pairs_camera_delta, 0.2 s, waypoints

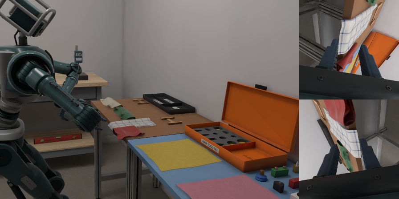R -247 129 1546, 68 31 66, -43 90 1, 39. L -304 96 1677, 89 42 19, 44 -89 -8, 39. Base. Camera 526, 3 -97 -23

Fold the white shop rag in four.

R: position x=+1 y=+15 z=+16 rotation rx=+3.1 ry=+1.7 rz=-6.9 | L: position x=+9 y=+20 z=-1 rotation rx=+2.6 ry=+1.7 rz=-7.0 | base forward=+0 left=+0 turn_left=+0.0
